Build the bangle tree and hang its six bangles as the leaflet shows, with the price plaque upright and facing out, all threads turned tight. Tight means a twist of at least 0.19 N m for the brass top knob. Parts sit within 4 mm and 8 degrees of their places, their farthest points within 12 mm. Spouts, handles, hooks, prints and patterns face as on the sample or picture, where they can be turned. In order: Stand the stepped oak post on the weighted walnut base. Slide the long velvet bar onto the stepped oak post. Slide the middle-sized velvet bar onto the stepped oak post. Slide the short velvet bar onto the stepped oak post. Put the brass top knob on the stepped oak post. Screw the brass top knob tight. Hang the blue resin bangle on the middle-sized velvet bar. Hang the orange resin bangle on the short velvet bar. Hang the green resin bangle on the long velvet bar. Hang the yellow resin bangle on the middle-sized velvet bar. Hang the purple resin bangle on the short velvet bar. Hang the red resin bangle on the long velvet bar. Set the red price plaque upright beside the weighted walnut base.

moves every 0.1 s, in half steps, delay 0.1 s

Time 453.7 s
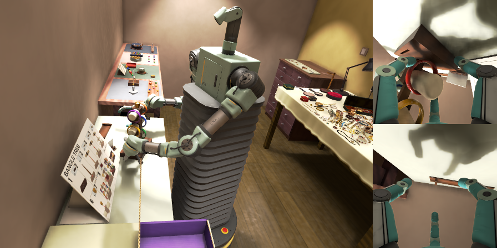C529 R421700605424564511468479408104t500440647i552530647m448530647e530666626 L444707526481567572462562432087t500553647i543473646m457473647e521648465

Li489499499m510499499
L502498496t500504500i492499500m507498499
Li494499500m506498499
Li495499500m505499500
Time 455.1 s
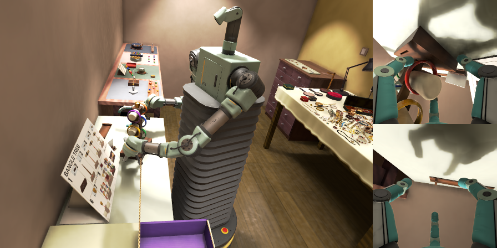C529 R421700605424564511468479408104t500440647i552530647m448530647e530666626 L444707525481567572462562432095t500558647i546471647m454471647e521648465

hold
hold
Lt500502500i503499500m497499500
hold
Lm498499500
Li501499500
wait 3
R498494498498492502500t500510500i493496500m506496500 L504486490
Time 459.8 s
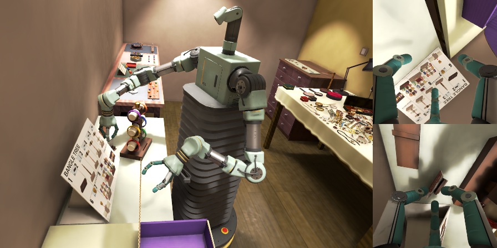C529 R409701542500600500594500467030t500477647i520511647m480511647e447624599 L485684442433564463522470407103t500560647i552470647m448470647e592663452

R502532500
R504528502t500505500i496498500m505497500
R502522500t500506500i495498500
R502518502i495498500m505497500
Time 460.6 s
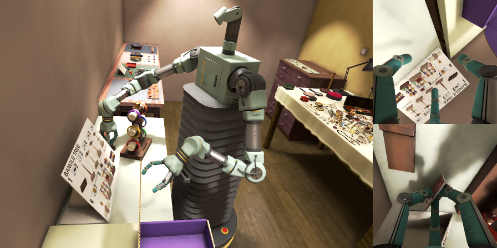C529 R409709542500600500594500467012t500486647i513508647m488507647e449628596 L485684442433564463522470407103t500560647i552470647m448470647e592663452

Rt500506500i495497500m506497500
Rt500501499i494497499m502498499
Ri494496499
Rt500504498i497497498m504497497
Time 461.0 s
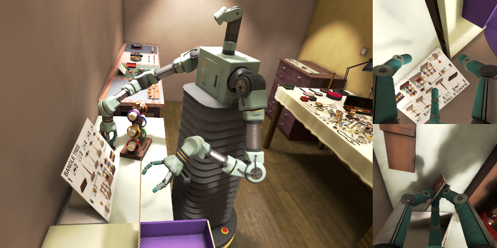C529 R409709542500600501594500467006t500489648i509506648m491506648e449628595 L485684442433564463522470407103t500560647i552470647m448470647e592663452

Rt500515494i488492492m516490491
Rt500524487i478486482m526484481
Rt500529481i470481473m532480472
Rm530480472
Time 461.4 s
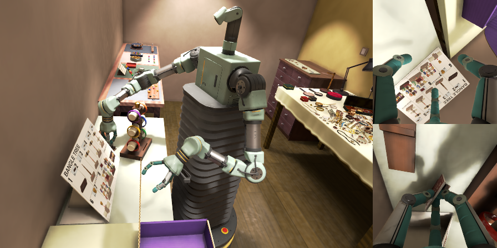C529 R409709542500600501594500467000t500491647i506505646m495505647e449628595 L485684442433564463522470407103t500560647i552470647m448470647e592663452

Ri472481474m529480473
hold
R502496502m528479473
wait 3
R502478500 L482498504502502502500
R502458500 L462500508504506502500
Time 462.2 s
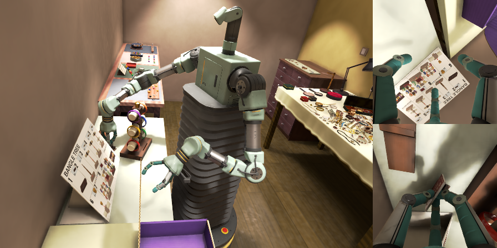C529 R409709542500600501594500467000t500491647i506505646m495505646e449628596 L485684442433564463522470407103t500560647i552470647m448470647e592663452

R502430502498510502500 L432500514508510502500
R504412506496520504500 L414502518512514502500
R506392514494538506500 L410498529512514504500
R508384522492552506500i473480475m527478474 L416494542508510504500
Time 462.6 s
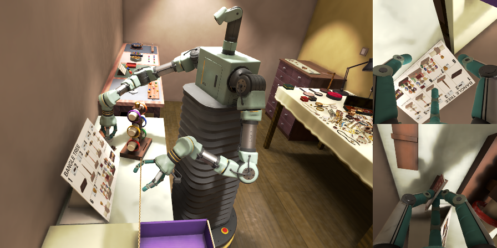C529 R409697543498600499592501460000t500491647i506505646m495505646e447624600 L473685444430565471517475405103t500560647i552470647m448470647e583664451

R508382528490562506500 L434492544504506504500
R506386532488566506500 L450492536
R504392534488566506500 L472494520
R500396532488566504500 L486496510
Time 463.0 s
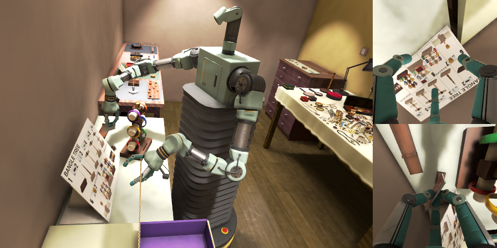C529 R409678547493600495572501430000t500491647i506505646m495505646e445614612 L461684451428565475514478403103t500560647i552470647m448470647e571665453

R498400532488568502500
R494400530488568502500
R492398532488568502500
R488394532486568500500
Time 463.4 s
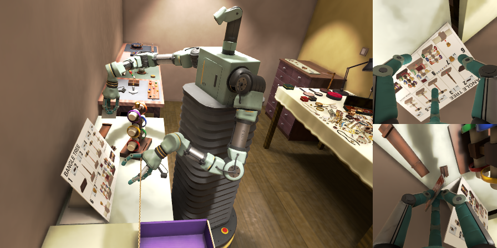C529 R408661553488599491539497408000t500491647i506505646m495505646e445604621 L460684452428565475514478404103t500560647i552470647m448470647e569665454

R486390534486568500500
R484386534488566498500t500528481i474480475m526477474
R484388532490560498500
R484392528490552498500
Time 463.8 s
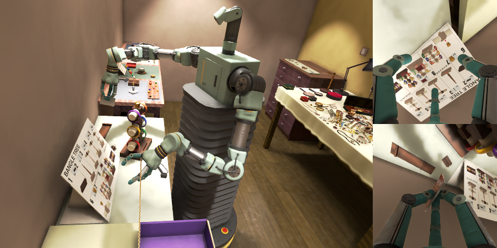C529 R405642559484598489500489401000t500491647i506505646m495505646e446593627 L460684452428565475514478404103t500560647i552470647m448470647e569665454

R488410522492540500500
R494430516496526500500
R498458510
hold
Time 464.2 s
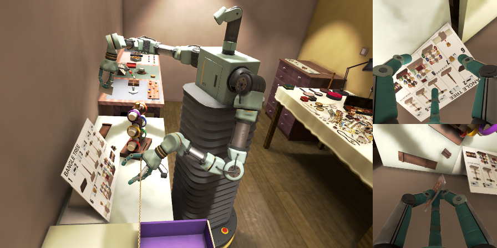C529 R403628562482598489477485404000t500491647i506504646m495505646e446584629 L460684452428565475514478404103t500560647i552470647m448470647e569665454

R502494502500502500500i475480476
hold
hold
R504496498 B500501500
Rt500528480m525477475 B497509500
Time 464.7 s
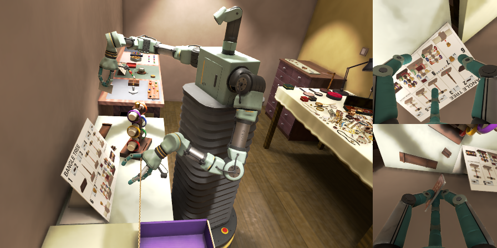C529 R402627563482598489476485404000t500491647i506504646m495505646e446583630 L460684452428565475514478404103t500560647i552470647m448470647e569665454

B492523500
B488538500
B486546501
B486546501
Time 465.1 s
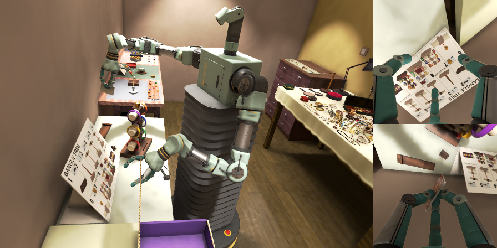C529 R410627556482598489476484404000t500491647i506504646m495505646e456583619 L467684445428565475514477404103t500560647i552470647m448470647e580665444

L504498496 B488537501
Ri476480477m524476475 B493522500
hold
hold
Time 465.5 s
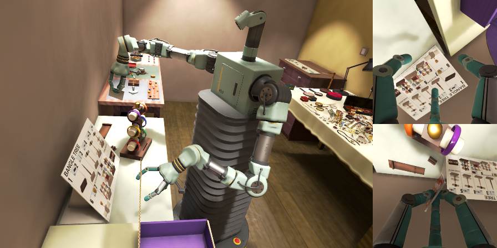C529 R423625542481598490476485404000t500491647i506504646m495505646e464583611 L480684431427564475514478403103t500560647i552470647m448470647e587665436

hold
hold
hold
hold
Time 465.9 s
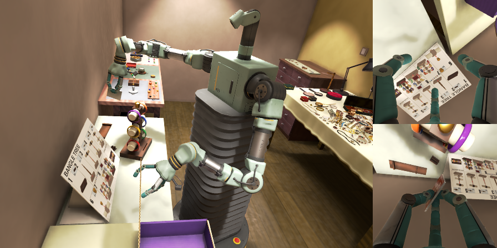C529 R418628547483598489476484404000t500491647i506504646m495504646e464583612 L476684435428565474514477404103t500560647i552470647m448470647e587665437

hold
hold
Rt500529480i477480478m524476476
hold
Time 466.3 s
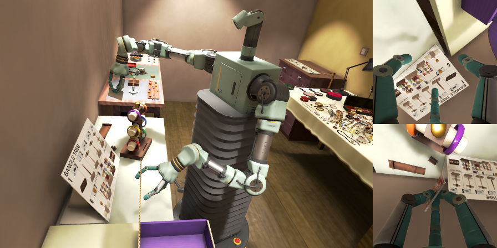C529 R421626544482598489476485404000t500491647i506504646m495504646e464583612 L479684433428564475514478403103t500560647i552470647m448470647e587665436

hold
hold
R520504484498508496500
R534514470494514492500
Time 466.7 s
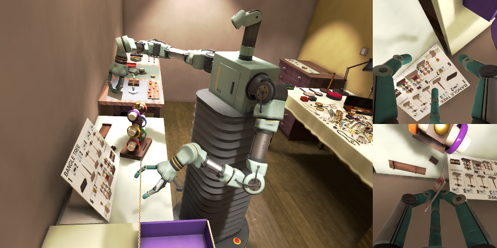C529 R420627545482598489476485404000t500491647i506504646m495505646e464583612 L477684434428565475514477404103t500560647i552470647m448470647e587665437

R552524444492524488500
R569526423490530484500
R585528403490536482500t500529479m523475476
R595528393490538482500
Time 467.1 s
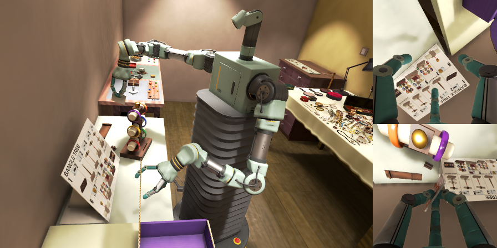C529 R427630537487598487464483408000t500491647i506504646m495505646e462584608 L478684434428565475514478404103t500560647i552470647m448470647e587665437

R601532389492542482500i478479479
R605536393492546482500
R609546403494550482500
R611556415494556484500
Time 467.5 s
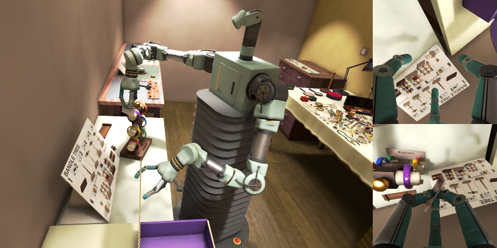C529 R444636518494599484441484421000t500491647i506504646m495504646e458584597 L478684434428565475514478404103t500560647i552470647m448470647e587665437

R608572437498560486500m522475477
R602584463500564490500e492542444
R590600499504566494500e498552468
R576610531504566500500e506566488
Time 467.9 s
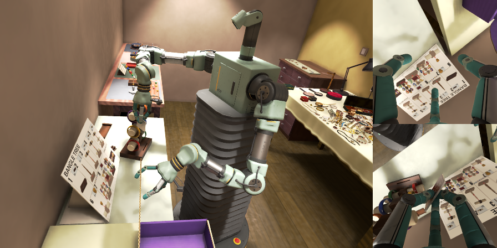C529 R462648506496599485417489446000t500491647i506504646m495504646e455588585 L478684434428565475514478404103t500560647i552470647m448470647e587665437

R556612562506562506500
R539614584508558510500
R521610600508552512500i479480480
R507606606508546516500
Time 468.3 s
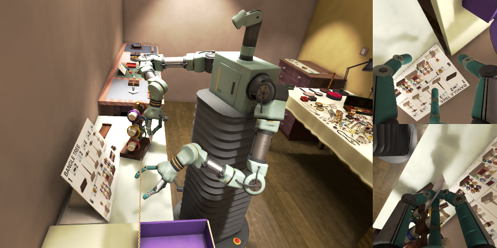C529 R472668514490599491403488480000t500491647i506504646m495504646e457599585 L478684434428565475514478404103t500560647i552470647m448470647e587665437

R493600610506540518500
R483596608506536518500
R475588598506532518500
R471578582506526516500t500530478m521475477
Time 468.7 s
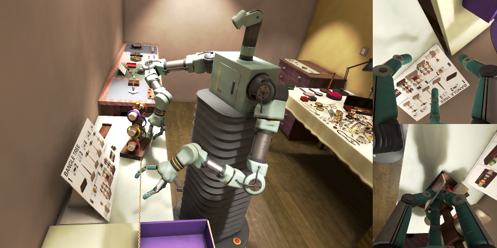C529 R472686533479598499402479504000t500491647i506504646m495504646e462609597 L478684434428565475514478404103t500560647i552470647m448470647e587665437

R470560560504520514500
R472544538502514512500
R482524518502508508500
hold
